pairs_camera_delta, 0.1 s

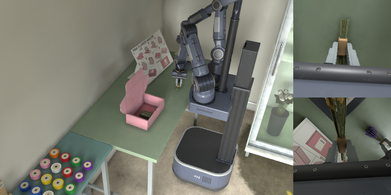R 270 -368 2513, -15 86 49, 47 50 -73, 18. L 247 -100 2405, -1 79 61, -97 -14 17, 18. Base. Camera 1408, 1 -79 -61

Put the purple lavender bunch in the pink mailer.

R: position x=+0 y=+0 z=+0 rotation rx=+0.1 ry=+0.0 rz=+0.0 grip=-2 | L: position x=+0 y=-17 z=-13 grip=-2 | base forward=+0 left=+0 turn_left=+0.0
